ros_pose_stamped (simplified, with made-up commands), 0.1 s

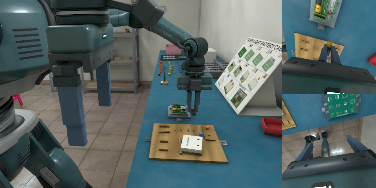R 331 -252 1045, 0 0 -100, 0 -100 0, 110. L 527 193 870, 1 -1 -100, 100 5 1, 13. Base. Camera 432 -526 1172, -11 94 -33, 99 11 -2
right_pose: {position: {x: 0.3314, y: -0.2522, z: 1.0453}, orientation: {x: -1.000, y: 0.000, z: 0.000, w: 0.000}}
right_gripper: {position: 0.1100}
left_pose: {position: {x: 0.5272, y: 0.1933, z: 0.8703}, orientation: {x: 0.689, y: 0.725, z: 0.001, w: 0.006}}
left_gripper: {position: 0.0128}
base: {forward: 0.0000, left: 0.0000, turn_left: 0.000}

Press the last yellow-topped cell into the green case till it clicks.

right_pose: {position: {x: 0.3315, y: -0.2523, z: 1.0451}, orientation: {x: -1.000, y: 0.000, z: 0.000, w: 0.000}}
left_pose: {position: {x: 0.5098, y: 0.2412, z: 0.8703}, orientation: {x: 0.698, y: 0.716, z: -0.002, w: 0.003}}
left_gripper: {position: 0.0079}
base: {forward: 0.0002, left: -0.0001, turn_left: -0.001}
